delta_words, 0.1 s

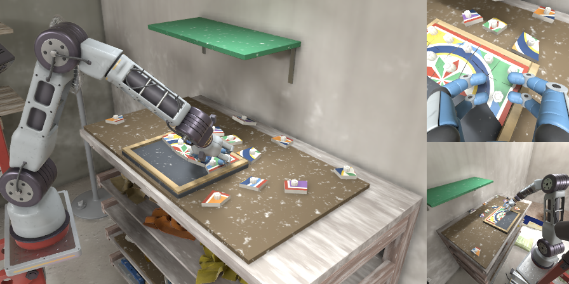R 6 648 1131, 23 74 63, 94 -1 -34, 32, tips 18 -25 132, 18 23 131, -18 24 131, -18 -24 131. Base. Camera 712, 0 47 88, 100 0 0

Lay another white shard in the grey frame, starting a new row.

R right 13 up 17 away 4 cw 1 open 3t500499499i500502500m500501499r500499500
